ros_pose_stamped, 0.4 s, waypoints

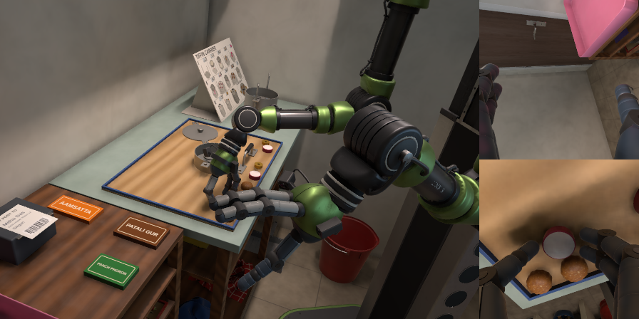R 481 -201 30, 0 0 -100, -79 -62 0, 45, tips 0 -32 146, 12 31 147, -12 31 146. L 565 317 324, 92 18 -34, -33 -6 -94, 126, tips 0 75 145, 12 -74 147, -12 -74 147. Base. Camera 672 670 663, -22 -84 -49, -97 19 12
right_pose: {position: {x: 0.4815, y: -0.2010, z: 0.0299}, orientation: {x: 0.899, y: -0.437, z: -0.001, w: 0.002}}
right_gripper: {position: 0.0455}
right_thumb: {thumb_x: 0.0000, thumb_y: -0.0317, thumb_z: 0.1456}
right_index: {index_x: 0.0115, index_y: 0.0311, index_z: 0.1466}
right_middle: {middle_x: -0.0115, middle_y: 0.0307, middle_z: 0.1462}
left_pose: {position: {x: 0.5653, y: 0.3173, z: 0.3240}, orientation: {x: -0.632, y: 0.519, z: -0.364, w: 0.446}}
left_gripper: {position: 0.1261}
left_thumb: {thumb_x: 0.0000, thumb_y: 0.0752, thumb_z: 0.1454}
left_index: {index_x: 0.0115, index_y: -0.0741, index_z: 0.1465}
left_middle: {middle_x: -0.0115, middle_y: -0.0741, middle_z: 0.1465}
base: {forward: 0.0000, left: 0.0000, turn_left: 0.000}

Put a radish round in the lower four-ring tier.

right_pose: {position: {x: 0.4813, y: -0.2009, z: 0.0261}, orientation: {x: 0.896, y: -0.443, z: 0.003, w: 0.002}}
right_gripper: {position: 0.0404}
right_thumb: {thumb_x: 0.0000, thumb_y: -0.0277, thumb_z: 0.1456}
right_index: {index_x: 0.0115, index_y: 0.0271, index_z: 0.1466}
right_middle: {middle_x: -0.0115, middle_y: 0.0267, middle_z: 0.1462}
left_pose: {position: {x: 0.5651, y: 0.3165, z: 0.3243}, orientation: {x: -0.632, y: 0.519, z: -0.365, w: 0.446}}
base: {forward: -0.0001, left: -0.0001, turn_left: 0.000}
